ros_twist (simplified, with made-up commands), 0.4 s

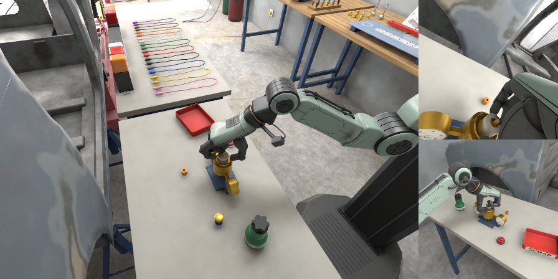R 661 -267 90, 4 -2 -100, 90 -43 4, 24, tips 22 26 128, 22 86 130, 8 53 89, -13 49 80. Camera 879 115 642, -28 -63 -73, -91 41 0

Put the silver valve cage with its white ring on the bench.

twist: {linear: {x: 0.000, y: 0.000, z: 0.000}, angular: {x: 0.00, y: 0.00, z: 0.00}}
gripper: {position: 0.017}
thumb: {thumb_x: 0.000, thumb_y: 0.013, thumb_z: 0.000}
index: {index_x: 0.000, index_y: -0.013, index_z: 0.000}
middle: {middle_x: 0.000, middle_y: 0.000, middle_z: 0.000}
ring: {ring_x: 0.000, ring_y: 0.000, ring_z: 0.000}
